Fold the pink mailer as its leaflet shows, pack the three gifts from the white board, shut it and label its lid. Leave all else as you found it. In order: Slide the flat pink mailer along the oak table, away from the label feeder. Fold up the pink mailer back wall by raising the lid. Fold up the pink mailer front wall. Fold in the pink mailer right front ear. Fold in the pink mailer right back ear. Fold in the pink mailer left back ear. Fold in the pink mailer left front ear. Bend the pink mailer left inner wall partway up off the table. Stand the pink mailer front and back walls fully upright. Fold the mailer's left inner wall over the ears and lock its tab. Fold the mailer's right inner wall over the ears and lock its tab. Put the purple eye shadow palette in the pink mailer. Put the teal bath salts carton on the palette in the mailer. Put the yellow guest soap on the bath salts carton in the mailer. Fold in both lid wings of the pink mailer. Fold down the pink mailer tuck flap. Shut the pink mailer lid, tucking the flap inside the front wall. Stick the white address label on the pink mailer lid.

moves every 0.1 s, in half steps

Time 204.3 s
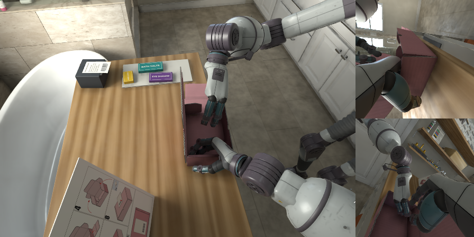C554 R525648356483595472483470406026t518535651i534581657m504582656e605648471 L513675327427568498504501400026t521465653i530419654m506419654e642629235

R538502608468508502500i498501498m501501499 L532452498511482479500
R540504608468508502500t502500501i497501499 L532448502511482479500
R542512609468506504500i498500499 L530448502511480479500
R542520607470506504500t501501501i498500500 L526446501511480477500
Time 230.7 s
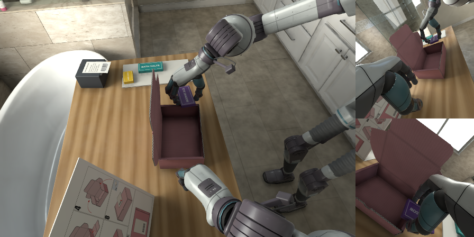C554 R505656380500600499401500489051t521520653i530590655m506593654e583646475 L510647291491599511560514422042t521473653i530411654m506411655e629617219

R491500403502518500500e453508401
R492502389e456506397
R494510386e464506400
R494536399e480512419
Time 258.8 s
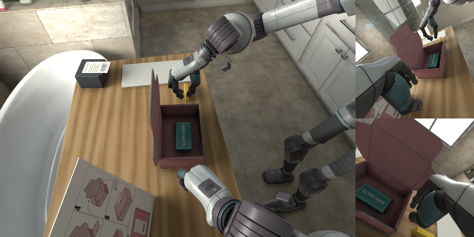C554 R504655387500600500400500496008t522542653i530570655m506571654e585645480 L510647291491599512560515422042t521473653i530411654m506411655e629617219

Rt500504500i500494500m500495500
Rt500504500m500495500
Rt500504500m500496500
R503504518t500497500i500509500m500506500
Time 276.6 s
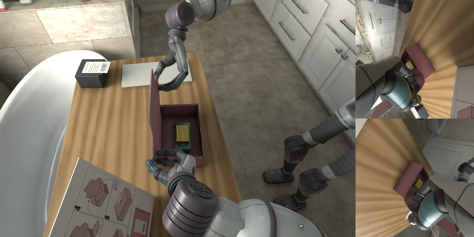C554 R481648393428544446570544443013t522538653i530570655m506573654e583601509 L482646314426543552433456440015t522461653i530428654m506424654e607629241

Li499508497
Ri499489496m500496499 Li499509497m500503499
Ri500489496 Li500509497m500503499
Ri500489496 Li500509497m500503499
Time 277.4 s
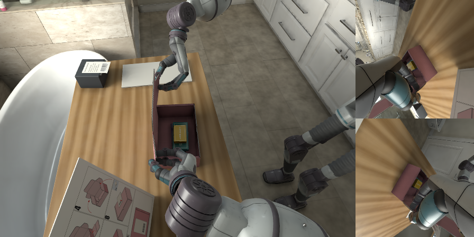C554 R481648392426545450567543439007t522541652i530567654m506570653e583601509 L482646314423544547436457436008t522457652i530430653m506427653e608629240

R531500490498538496500e515472523 L531502512502460496500
R531500488496540496500 L531500514504460496500
R527500485494540496500 L527500516506460494500i500506498e539506474
R525502485492538496500 L523502517508462494500m500502499
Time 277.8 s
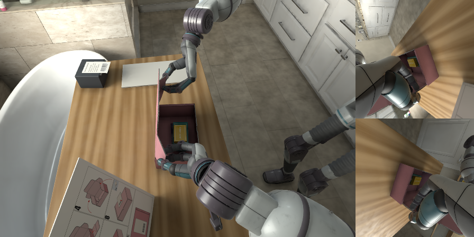C554 R487648391416546471549539422006t522542652i530566654m506570653e586596513 L488646316415546526455461420006t522456652i530432653m506428653e616632235

R525504483490538495500 L523504517508462496500t500492498
R525506481490538495500 L523504521510462499500
R521502479488538497500t499510498m500498500 L521502521512462499500
R519504477488538497500 L519502523514464499500m500501500
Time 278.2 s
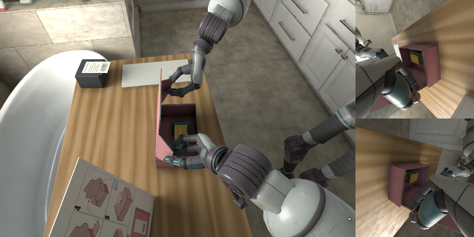C554 R491648388412547489528532409003t522543652i530565653m506569653e587600513 L492647319412546506477468408004t522455651i530432653m506429652e622634233

R517506477486536499500i500492497 L517504525514464501500i500506498
R515506477486536499500i500491497m500498499 L515504527514464501500
R513506479484538501500t500509497 L513504527516464501500m500501500
R509506478484538503500t501510497 L509504527516464503500t500493498
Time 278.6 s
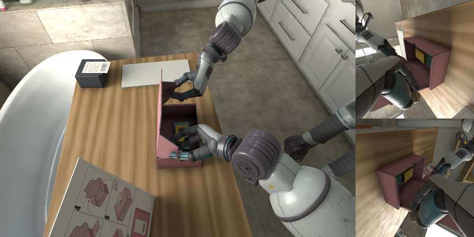C554 R494649384412547507504521402001t521544652i530564653m506567652e587612508 L495648323412547489501479402003t522455651i530433653m506429652e625642237

R509508476484536503500i499491497 L507504526516464505500
R507508476484536505500 L507504526516464505500
R505508478484536505500m500499500e497572448 L503504526516462507500t500493498
R505512480487534509500e501570448 L503506524514464509500
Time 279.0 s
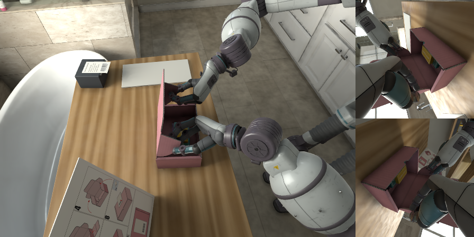C554 R495649380414545522480509402001t520544652i529563654m506567652e587627500 L496648327415546473526490404002t521454651i530434653m506430652e627656249

R511520491493522520500e520566467 L509514517509478521500
R518530499496508532500e545564490 L518524505502492532500
R522538503500500538500e560562505 L524534499498500540500m500501500
R520538505502498540500e564560504 L522534499496502542500
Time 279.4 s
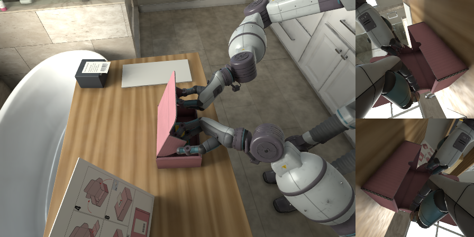C554 R498653379407527525474501403001t520544652i529563654m506567653e593639496 L499652328409528469533499405001t521454651i530434653m506430652e639668257

R518540505504498540500t503511497m501498499e566560500 L518536499496502542500
R516542507504500538500e562558495 L514536499496502540500t501493498
R510530505503500526500 L510526499497502526500i499505498
R504516502
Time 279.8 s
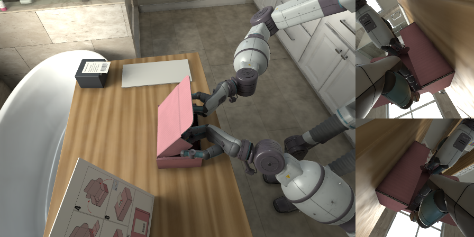C554 R501657379403507524476496403001t520544652i529563654m506567653e604649496 L502656328405507470530505405001t522453651i530434653m506431652e655676264

hold
Lt500495499i500504499
Lt500497500i500503500m500500501
hold
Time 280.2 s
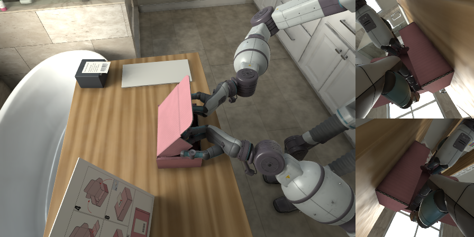C554 R501657379403506524476496403000t520544652i529563654m506566652e605649496 L502656328405507470531504405002t521454652i530434653m506430653e656677264

Lt500497500i500502500m500499501
Rt504510497m500498499
Rt504511497i500491497m500497499 Lt500497499m500501500
Rt505520494i500486494m500494498 Lt500499500i500501500m500501500
Rt506526491i500482492m500493497 Lt500500499i500500499
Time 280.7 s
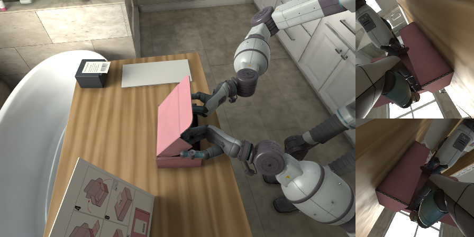C554 R501657379403506524476496403000t520544652i530562654m506566652e605649496 L502656328405507470531504405002t521455653i530434654m506431654e656677264

Rt506526490 Lt500501500i500499500m500499500
Rt506526490i500481491m500492496 Lm500498500
Rt507525491i503482492m500493497 Lt500501500i500498500m500497500
Rt507527490i503480491m501492496 Lt500502500i500497500m500497500
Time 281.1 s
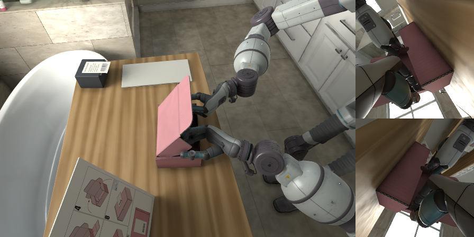C554 R501657379403506524476496403000t520544652i529562654m506565652e605649496 L502656328405507470531504405006t521457653i530433654m506429654e655677264

Lt500504500i500496500m500496500
Ri498482491
Li500495500m500497500
L500500500t501500500i500496501m500499501
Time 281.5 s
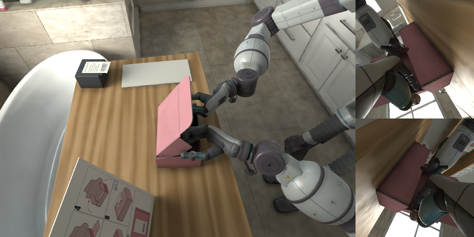C554 R501658379403506524476496403000t520544652i527562654m507565652e605649496 L502656328405507470531504405013t521461653i530428654m506425653e656677264

L526498501t501503500i500493501m500496501
L562498501t501505501i500493501m500494501
L581496490i500494500
L576494470t500503500
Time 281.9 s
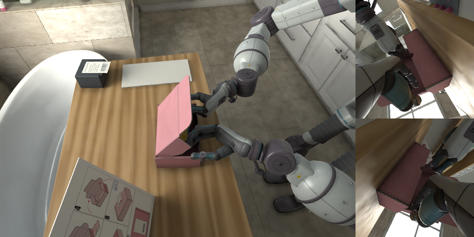C554 R501658379403506524476496403000t520545652i527562654m507565652e605649496 L511656328405507470531504405024t521464653i530420654m506420655e664677262

R498504502 L551492443
Rt507523492i502483493m500494497 L526494421
Rt507521493i502485494 L511494406
Rt507524492i501483493m500493497 L507494406t500501500i500499500m500499500
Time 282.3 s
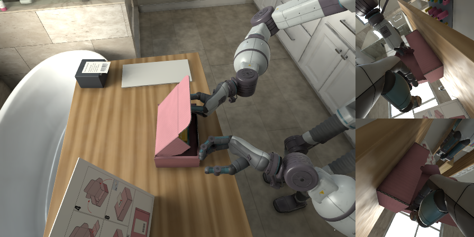C554 R501657379403506524476496403000t520544653i529562654m507565652e605649496 L519654314405507470530504405026t521465653i530419654m506419655e674670250

Rt507527489i500482491m500493496 L498480434506494494500t500504500i500495500m500496500
L479458473515488485500t500508500i500492500m500492500
L468442502521482477500t500510500i500490500m500490500e434518526
Rt506525490i499483492m500494497 L463440510523480475500t500511500i500489500m500489500
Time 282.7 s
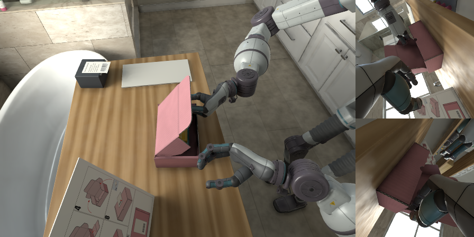C554 R501657379403506524476496403000t521544653i530562654m506564652e605649496 L516648305408518465537509408040t521472653i530412654m506412655e670666245

Rt506527490m500493497 L465444510525482475500t500511500i500489500m500489500
L463444508525482475500t500512500i500489500m500489500
Rt505528489i492488494 L464444504525482475500t500512500i500489500m500489500
L464444504525482475500t500512500i500488500m500489500
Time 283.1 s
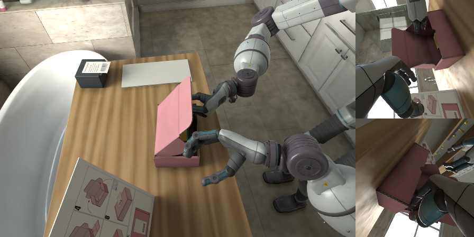C554 R501658379403506524476496403000t522543653i536560653m506564652e605649496 L510637306418539459551517416067t521486653i530398654m506398655e652670254

Ri493486494 L464446504523482475500t500510500i500491500m500491500
Rt507528489i497483492 L464446504523482475500t500506500
L464448502523480475500
L464448500525480475500
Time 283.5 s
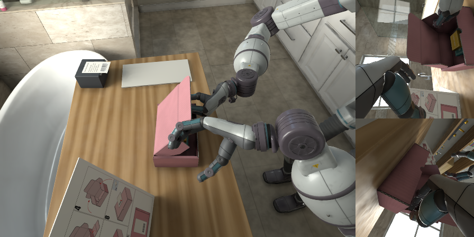C554 R501658379403506524475496403000t521544653i534560654m506564652e605649496 L503628307432559457564521426085t521495653i530390654m506389655e631667262

L462450500525482475500
L462448502525482475500
L464450504523482475500
L466454506523482475500
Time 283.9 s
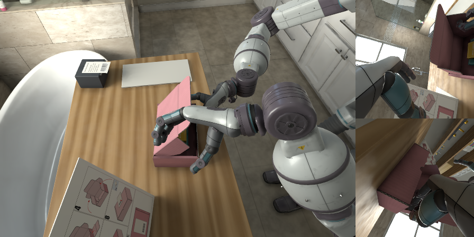C554 R501658379403506524475496403000t522544653i534560654m506564652e605649496 L497618307449577462577521439085t521495653i530389654m506389655e611660271

Rt507528489m501493496 L465460512523482477500e417458553
L467464518523482477500
L468472526523482475500
L472478529523482475500e440454539
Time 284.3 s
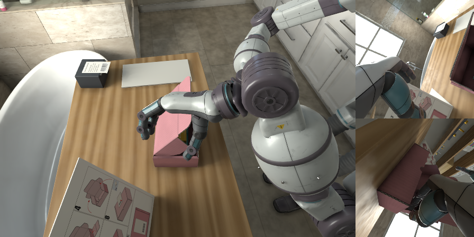C554 R501658379403506524475496403000t522544653i534560654m507564652e605649496 L491612311467590471587516453085t521495653i530389654m506389655e595651282

L476490535525482475500e451456519
L480498535525482477500e462458504
Rt508528489i494483492m500492496 L484506535523482477500e468462502
L484506535523482477500e474464503
